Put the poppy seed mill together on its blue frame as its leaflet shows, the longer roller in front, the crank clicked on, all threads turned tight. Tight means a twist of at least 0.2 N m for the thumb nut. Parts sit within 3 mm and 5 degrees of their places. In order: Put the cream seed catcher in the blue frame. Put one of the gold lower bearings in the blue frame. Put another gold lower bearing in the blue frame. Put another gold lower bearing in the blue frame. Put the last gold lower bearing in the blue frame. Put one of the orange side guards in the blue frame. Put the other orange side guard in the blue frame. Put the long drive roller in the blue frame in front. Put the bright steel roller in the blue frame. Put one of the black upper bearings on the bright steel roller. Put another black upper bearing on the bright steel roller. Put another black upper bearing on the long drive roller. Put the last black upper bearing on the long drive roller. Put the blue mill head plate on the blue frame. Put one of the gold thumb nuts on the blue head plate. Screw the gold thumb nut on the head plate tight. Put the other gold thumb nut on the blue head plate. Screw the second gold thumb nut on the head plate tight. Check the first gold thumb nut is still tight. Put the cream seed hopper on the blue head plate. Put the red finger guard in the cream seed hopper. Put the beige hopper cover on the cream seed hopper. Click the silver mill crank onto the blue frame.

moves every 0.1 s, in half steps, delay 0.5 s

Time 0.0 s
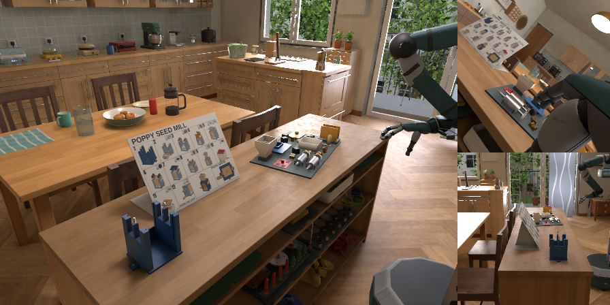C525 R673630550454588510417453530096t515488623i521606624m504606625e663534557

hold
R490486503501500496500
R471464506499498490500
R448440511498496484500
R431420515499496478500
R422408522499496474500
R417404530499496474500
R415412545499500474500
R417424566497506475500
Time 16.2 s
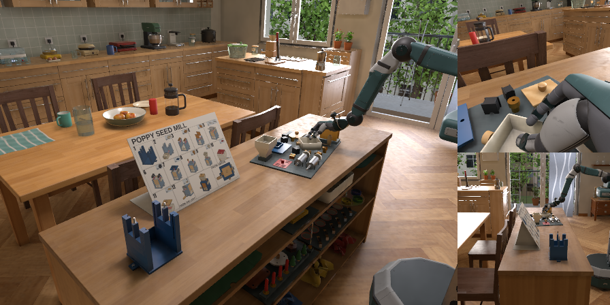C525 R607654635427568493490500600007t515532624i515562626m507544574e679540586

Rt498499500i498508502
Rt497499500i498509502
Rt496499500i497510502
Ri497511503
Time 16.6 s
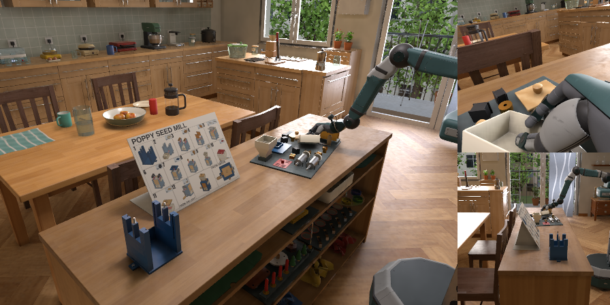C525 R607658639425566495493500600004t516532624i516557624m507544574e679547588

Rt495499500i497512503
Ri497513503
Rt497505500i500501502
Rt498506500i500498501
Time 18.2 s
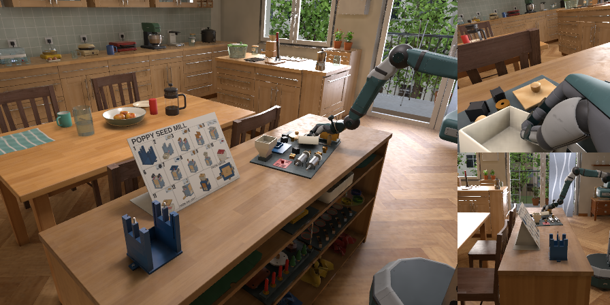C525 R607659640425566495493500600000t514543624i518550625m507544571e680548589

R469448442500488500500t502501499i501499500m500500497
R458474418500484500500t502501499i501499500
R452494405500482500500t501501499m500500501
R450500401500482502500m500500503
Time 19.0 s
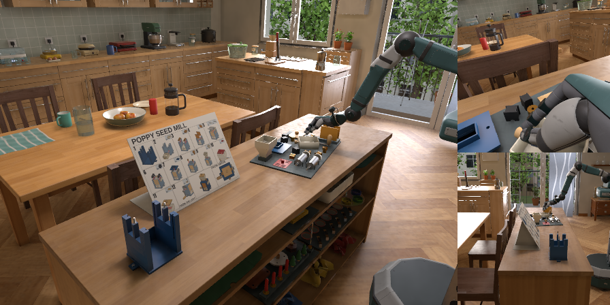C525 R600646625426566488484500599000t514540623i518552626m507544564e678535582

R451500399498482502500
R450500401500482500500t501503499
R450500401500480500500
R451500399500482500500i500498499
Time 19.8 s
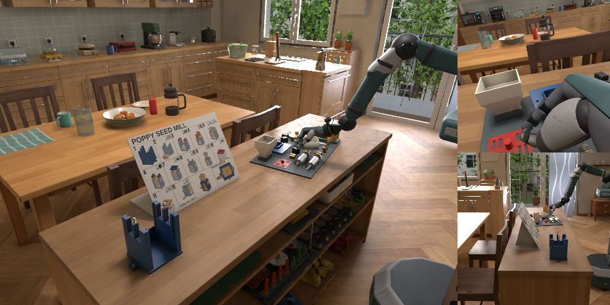C525 R579646582431565468457500590000t514540623i518551626m507544568e667535562

R455510409498486500500
R469534431500488500500
R481556457
R492560481
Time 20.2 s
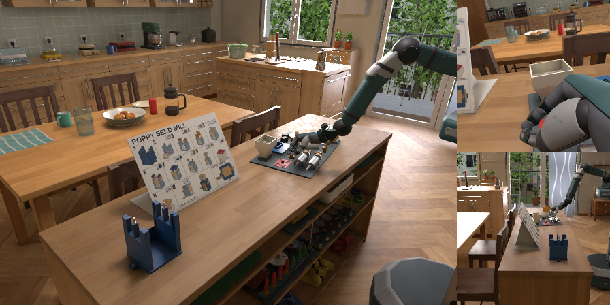C525 R568646560437565459445500584000t514540623i518551625m507544568e663538551

R499552496500500500500
R502536500
R502520502
R500508502
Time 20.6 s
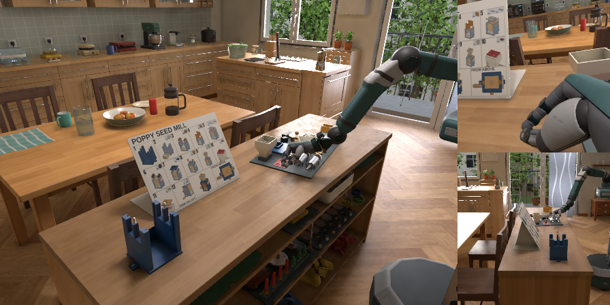C525 R560651542441565452437500578000t514540623i518551625m507544568e660544542

hold
hold
R498498498507494493500
R495496495516488484500
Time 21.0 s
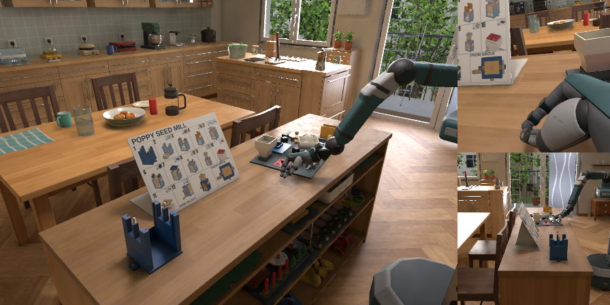C525 R559661541441565451437501577000t514540623i518551625m507544568e658555541

R491494493525480477500
R487494492530474472500
R485494490534468470500
R486494486536462472500
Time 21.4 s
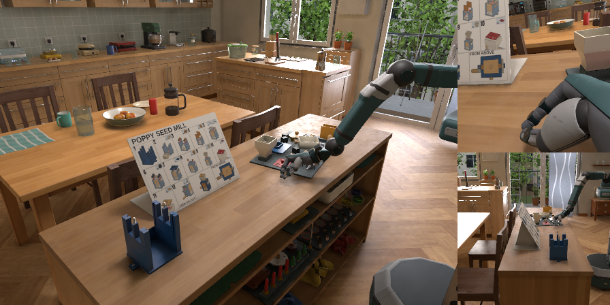C525 R559661541442566452436500577000t514540623i518551625m507544568e658556541

R486496484535460476500
R488496482535458480500
R490496481534456484500
R491496479534454488500
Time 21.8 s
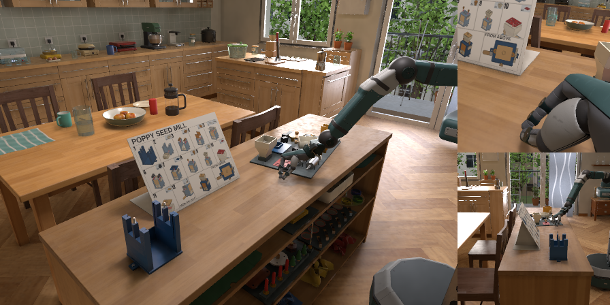C525 R557661540463583458424499565000t514540623i518551625m507544568e658553541

R493498479533452492500
R497500477533452494500
R499500476533452498500
R501500476532452502500
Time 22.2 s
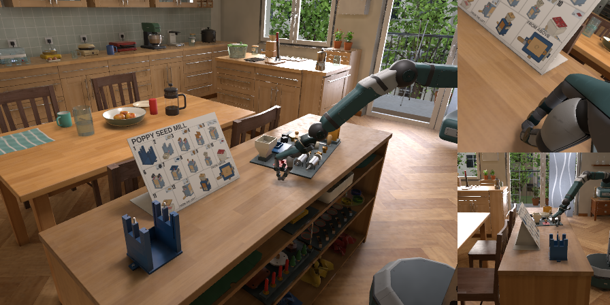C525 R555661537489596476407499538000t514540623i518551625m507544568e658555538

R503500478534452504500
R507500479533452508500t501503499
R509500477533454512500i500497499
R513502479532456514500t501503500
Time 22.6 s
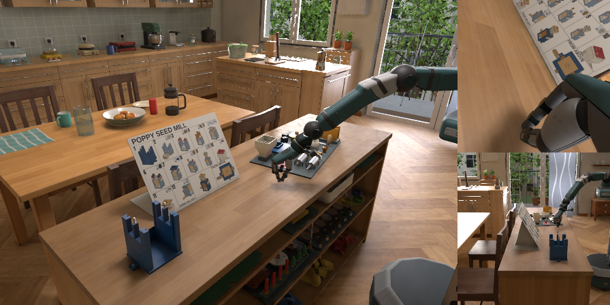C525 R555661533500600500400500502000t514540623i518551625m507544568e657559535

R514502482534458519500
R514504484534460521500
R514504486533464524500
R513504490531470524500
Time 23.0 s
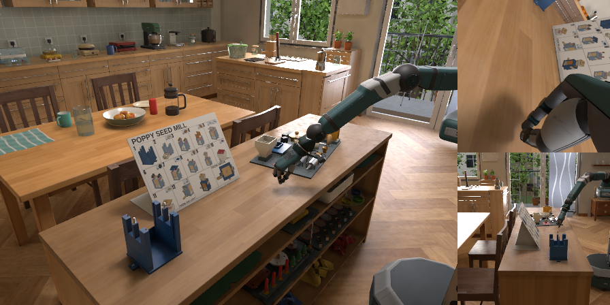C525 R555661529491597524406499466000t514540623i518551625m507544568e657558532

R511504493523478521500t501503499
R507502495516486516500
R504502499509492507500
hold
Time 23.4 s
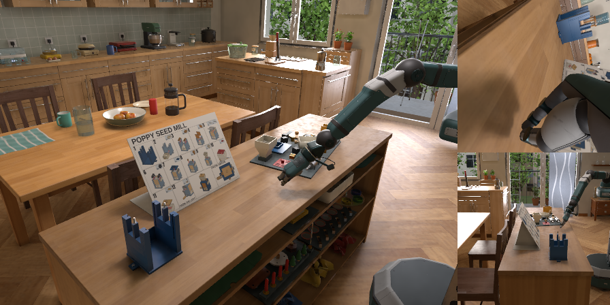C525 R557661526467585541421499438000t514540624i518551625m507544568e658553529

R500500500i500498499
hold
hold
Rt501499499i500501500m500499502
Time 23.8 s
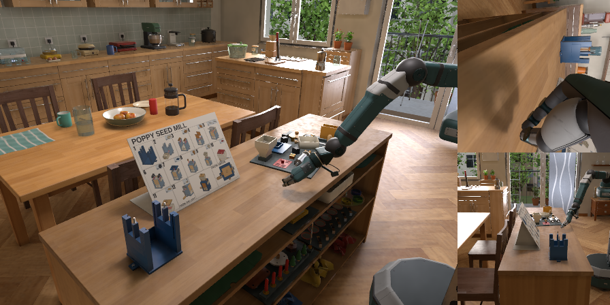C525 R558661525449572547432500427000t514540624i518551625m507544568e658552527

Rt500493500i499507501m500499505
Rt501490501i499511501m500500506
Ri498510500
hold
Ri499502500
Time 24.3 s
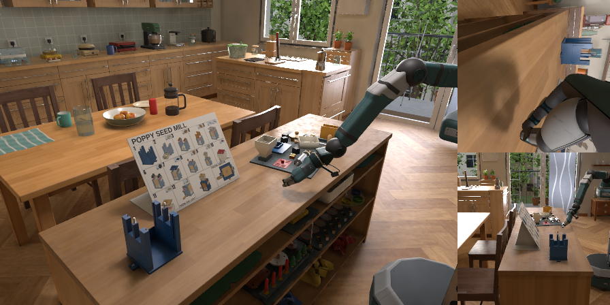C525 R558661525449571548432500426000t514541624i518552625m507544568e658552527

hold
R500496500
R500474500498502500500
R500454502494504499500
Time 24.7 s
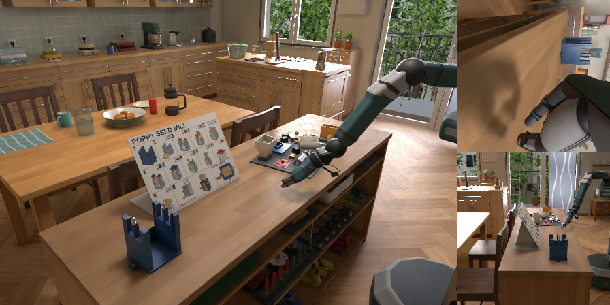C525 R558661525449571548432500426006t515532624i516561626m507544574e658552527

R499462510478518497500
R495478520462532495500t500501500
R493490523450540494500
R495496526446546493500
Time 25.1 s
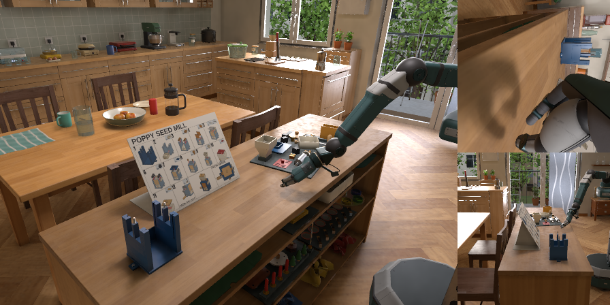C525 R558660525449572548432500427008t515531624i516563626m507544574e658552527

R494496528444548495500
R494496528444548497500
R496498528446548497500
R496500528446548497500
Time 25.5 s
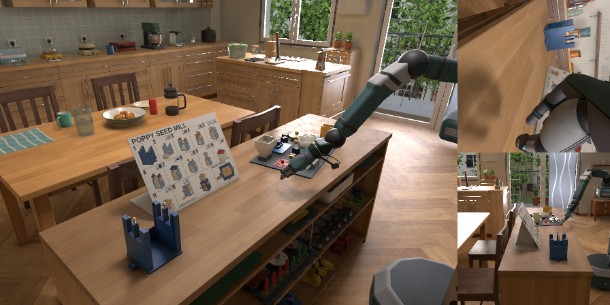C525 R558654527458582540421488440008t515531624i516563626m507544574e659546529

R496500528446548497500
R498500528446550497500
R498500528446550499500
R498500530446550499500
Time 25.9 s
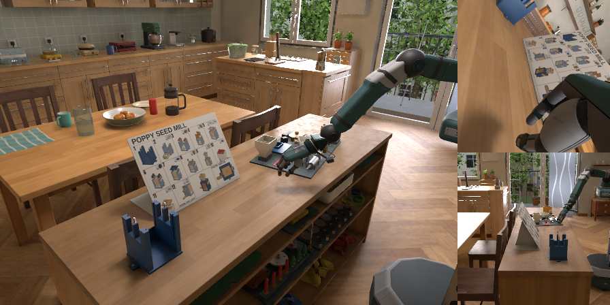C525 R557653532472595514405474481007t515531624i516563626m507544574e659546533

R499500526450546499500
R499502524456542500500
R501502520466532502500
R500500514476522501500
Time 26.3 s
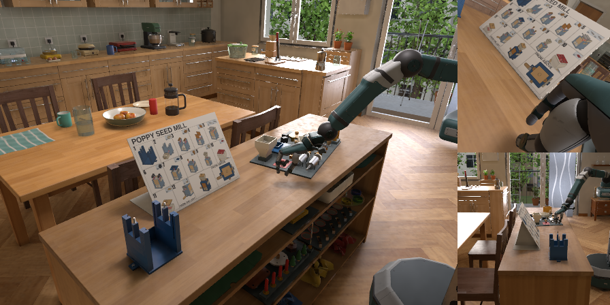C525 R557654536473595484406478528007t515531624i516563626m507544574e659546537

R501500506488512500500
hold
hold
hold
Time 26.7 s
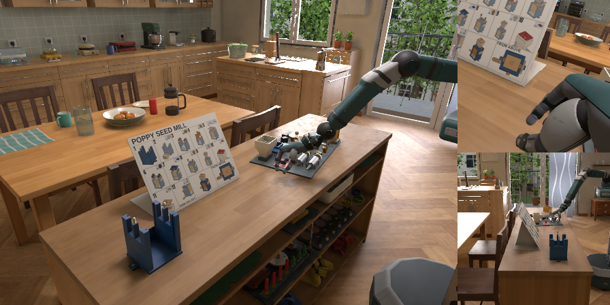C525 R556654541464585461422495562007t515531624i516563626m507544574e659547540

R500470500t500488500i499511500
R502438502t500477500i499523500
R510412515500502500500t500467500i499533500
R520402533500506500500t500472500i500528499
R538420567500510498500t500482499
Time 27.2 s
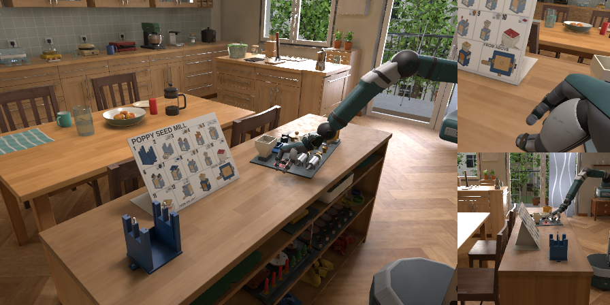C525 R556654542460581457427500568007t515531624i516563626m507544574e659548541

R556450598500516498500t500492499
R564474613500518498500
R565490617502518498500
R567498620502520498500
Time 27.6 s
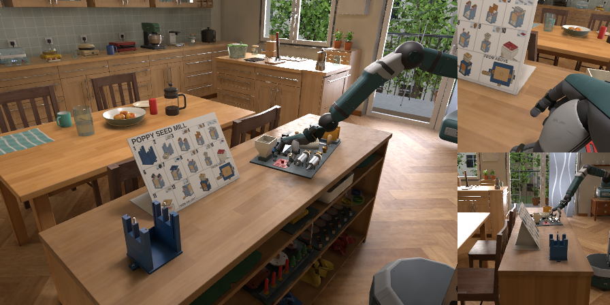C525 R557642543460581458427500569041t515510625i514587627m507544574e662538542

R567500622500520498500
R567500622500522498500
R567500622502522498500
R569502620503520496500
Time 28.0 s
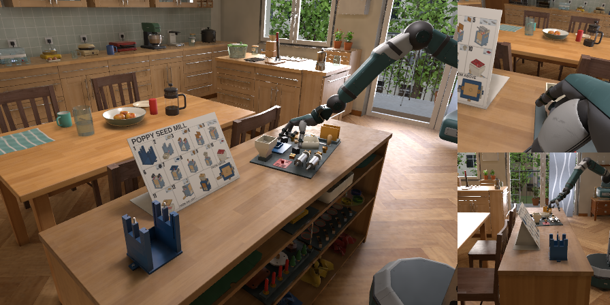C525 R567629562456582463435500576067t515491624i515602625m507544574e669523549

R571500622503522496500
R571500620500522498500
R576500617500522498500
R580500613502522498500
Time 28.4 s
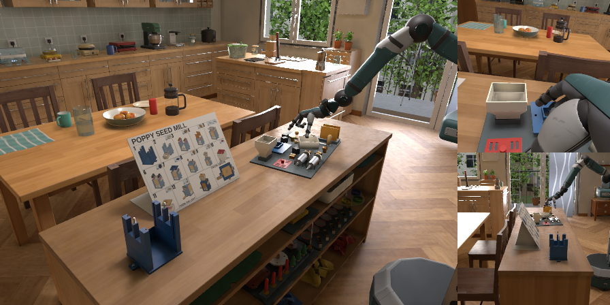C525 R582629588451582471448500585067t515491624i515602625m507544574e676518560

R586500610502522498500
R591500607500522498500
R593500603500522498500
R600500600500522498500
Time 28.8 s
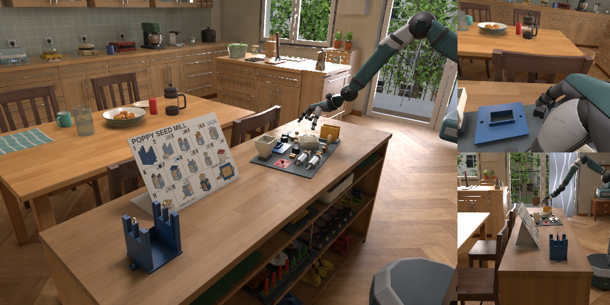C525 R597629614449583479463500593067t515491624i515602625m507544574e682517571

R605500594500522498500
R610500587500522498500
R612500581501522496500
R617498578501522496500
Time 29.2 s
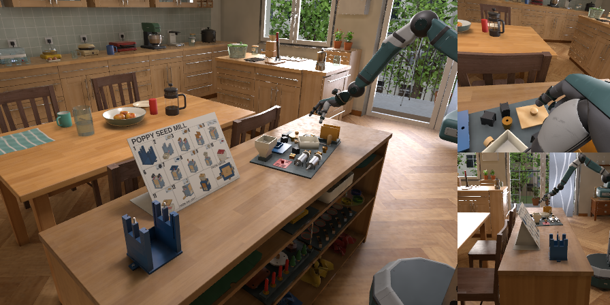C525 R615629638447584489479500598067t515491624i515602625m507544574e690516581

R620498572500522498500
R623500564500522498500
R627502559500522498500
R630500551500522498500
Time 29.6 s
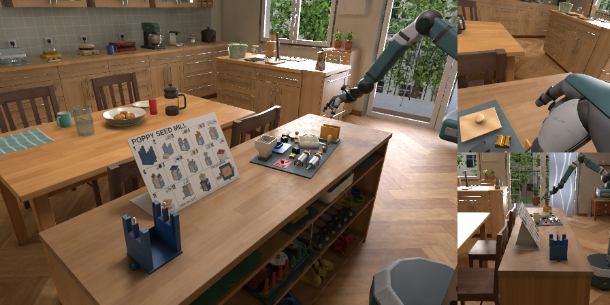C525 R637629658447585498496500600067t515491624i515602625m507544574e700515589

R633500546500522498500
R634500542500522498500
R635500536500522498500
R638500528500522498500
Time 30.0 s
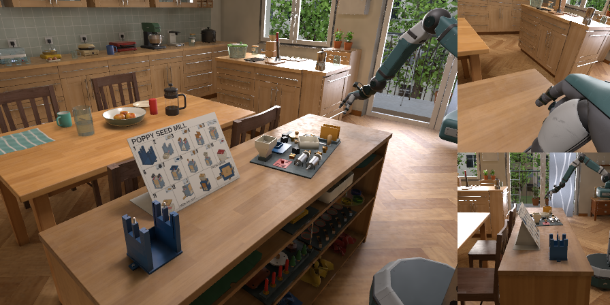C525 R662629673449586507513500599067t515491624i515602625m507544574e711514595

R638500524498524498500
R639500518498524498500
R640500512498522498500
R639500504499522496500
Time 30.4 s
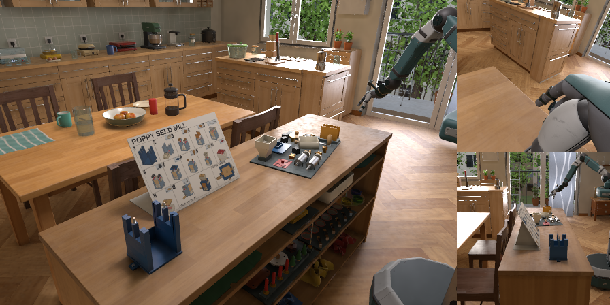C525 R690629684452587515530499595067t515491624i515602625m507544574e723513599

R639500498500524498500
R640500490500524498500
R639500484498522498500
R638500476498522498500
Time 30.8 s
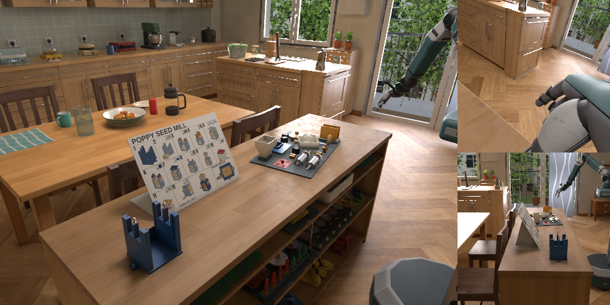C525 R720629689457587523546500589067t515491624i515602625m507544574e736512601

R637498470498524498500
R634498463498524498500
R633500455498524498500
R630500448498524498500
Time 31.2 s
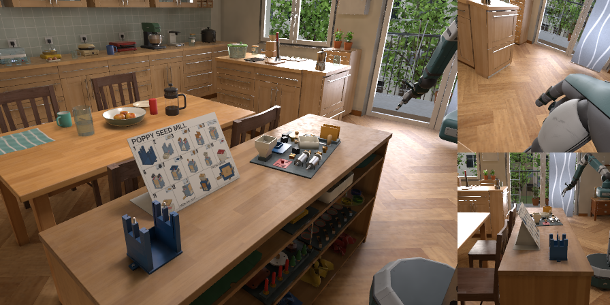C525 R749629689463588530561499579067t515491624i515602625m507544574e749511600

R627500442498524498500
R623500435498524498500
R622500429498524498500
R620500427496524497500
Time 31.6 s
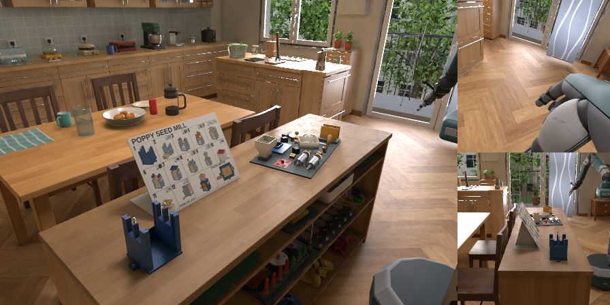C525 R778629683470589534574499567067t515491624i515602625m507544574e761510597

R619500425496524497500
R617500424498524498500
R617500424498524500500
R619500423498524500500
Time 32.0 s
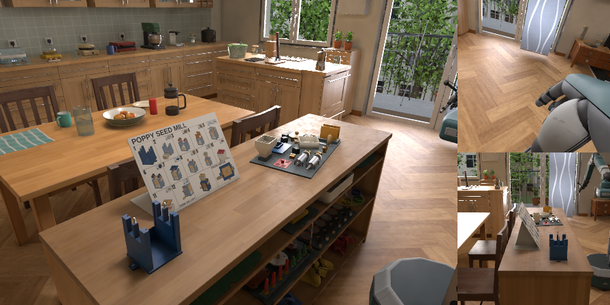C525 R806629671477589538585499552067t515491624i515602625m507544574e773509591

R617500423498522498500
R610500428498520498500
R599500434498518500500
R580500446498514500500
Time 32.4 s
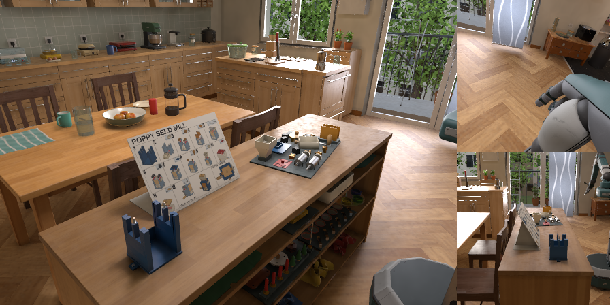C525 R831629655485590540593499536067t515491624i515602625m507544574e783509584

R556500461498510500500
R529500478
hold
hold
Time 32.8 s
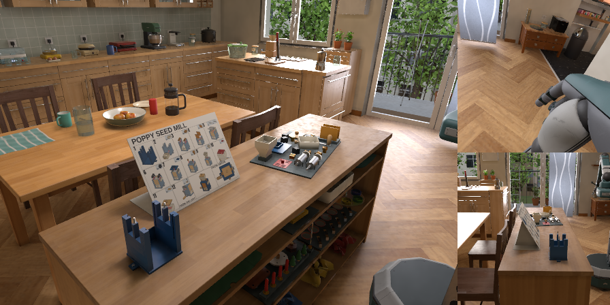C525 R856629640493591541598499520067t515491624i515602625m507544574e793511576

hold
B500500502
B500500507
B500500515
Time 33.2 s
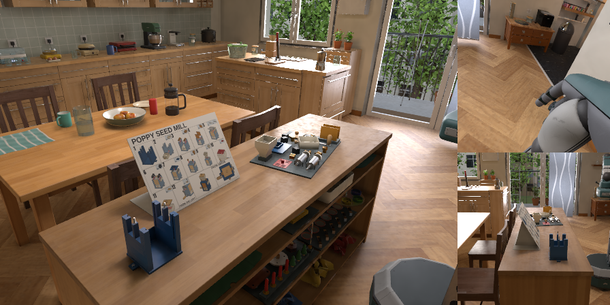C525 R868629631495591540599500512067t515491624i515602625m507544574e798513573

B500500523
B500500530
B500500537
R500500502 B500500543
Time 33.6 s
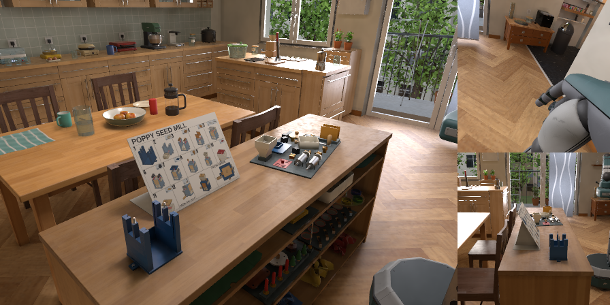C525 R868629631495591540599500512067t515491624i515602625m507544574e798513572

B500500550
R498500500 B500500556
B500500561
B500500566
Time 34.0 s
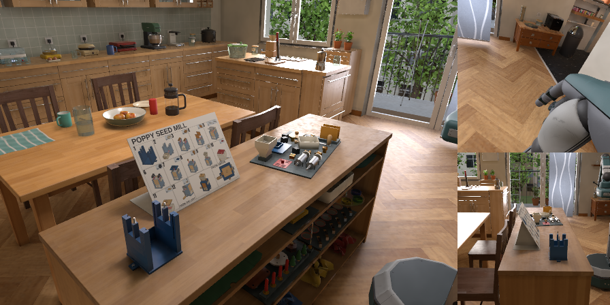C525 R859629640492591540598500520067t515491624i515602625m507544574e795513575

R500498502 B500500571
B500500574
R498500500 B500500577
B500500579
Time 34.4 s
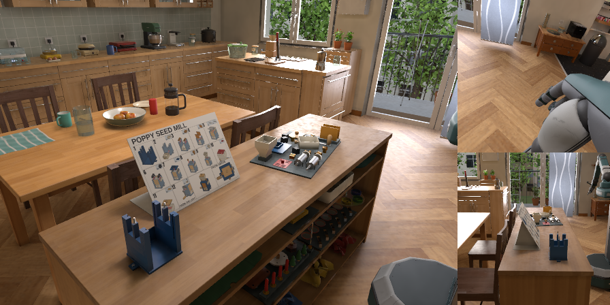C525 R839629656486591538594500535067t515491624i515602625m507544574e786513581

B500500582
B500500582
B500500583
B500500582
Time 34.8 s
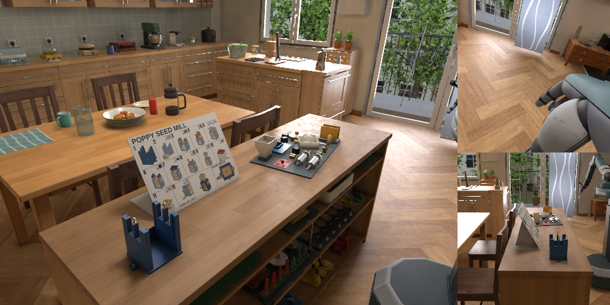C525 R807629672478591534584500555067t515491624i515602625m507544574e773513587

B500500581
B500500578
B500500576
B500500573
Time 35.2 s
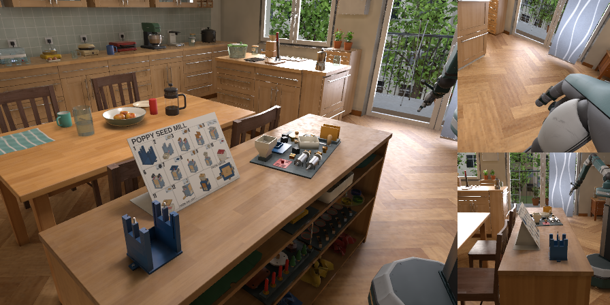C525 R768629681470591528567500574067t515491624i515602625m507544574e756513591

B500500569
B500500564
B500500559
R500500500 B500500553
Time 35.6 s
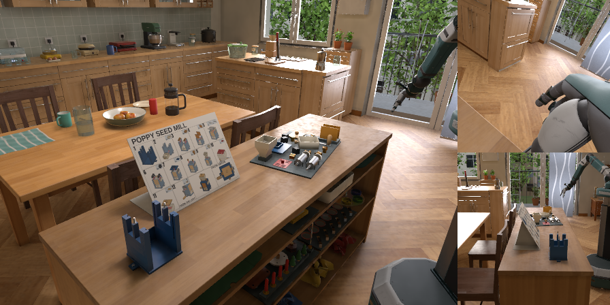C525 R729629680465591519547500588067t515491624i515602625m507544574e738513590

B500500547
B500500540
R500500500 B500500534
B500500527
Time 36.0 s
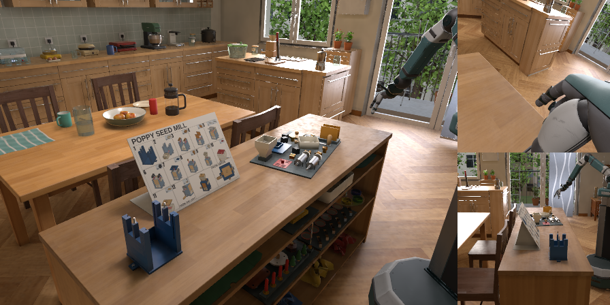C525 R696629672461591512528500596067t515491624i515602625m507544574e724513585

R502498500 B500500519
B500500511
R502500502 B501500504
B507500501
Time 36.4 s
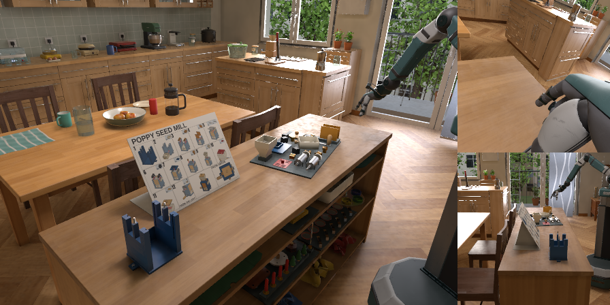C525 R676629663460591506515500599067t515491624i515602625m507544574e715513581

B519500500
B531500500
B542500500
R498500498 B551500500
